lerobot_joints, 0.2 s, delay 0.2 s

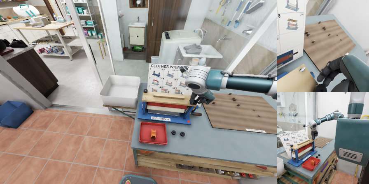R joints 119 49 -126 115 72 -92 129, 508 -257 200, 0 1 -100, 39 -92 -1, 30, tips 15 24 124, 24 69 125, 6 69 125, -10 40 59, -21 39 54. Torso joints 781. Base. Camera 133 8 623, 69 10 -72, 14 -99 0
{"j1.pos": 118.5, "j2.pos": 48.9, "j3.pos": -126.4, "j4.pos": 114.5, "j5.pos": 72.1, "j6.pos": -92.2, "j7.pos": 129.2, "grip.pos": 31, "thumb_x.pos": 14.8, "thumb_y.pos": 24.3, "thumb_z.pos": 124.2, "index_x.pos": 23.9, "index_y.pos": 69.2, "index_z.pos": 125.2, "middle_x.pos": 6.3, "middle_y.pos": 68.9, "middle_z.pos": 125.5, "ring_x.pos": -9.7, "ring_y.pos": 40.4, "ring_z.pos": 58.9, "little_x.pos": -21.4, "little_y.pos": 39.0, "little_z.pos": 53.5, "t1.pos": 780.6, "forward.pos": 0.0, "left.pos": 0.0, "turn_left.pos": 0.0}

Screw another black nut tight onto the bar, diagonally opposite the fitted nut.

{"j1.pos": 116.4, "j2.pos": 68.4, "j3.pos": -121.4, "j4.pos": 123.3, "j5.pos": 57.3, "j6.pos": -68.5, "j7.pos": 79.4, "grip.pos": 31, "thumb_x.pos": 15.0, "thumb_y.pos": 24.5, "thumb_z.pos": 124.1, "index_x.pos": 23.8, "index_y.pos": 68.5, "index_z.pos": 125.8, "middle_x.pos": 6.3, "middle_y.pos": 69.3, "middle_z.pos": 125.5, "ring_x.pos": -10.0, "ring_y.pos": 40.4, "ring_z.pos": 62.8, "little_x.pos": -21.3, "little_y.pos": 40.0, "little_z.pos": 58.2, "t1.pos": 781.1, "forward.pos": -0.1, "left.pos": 0.0, "turn_left.pos": 0.0}
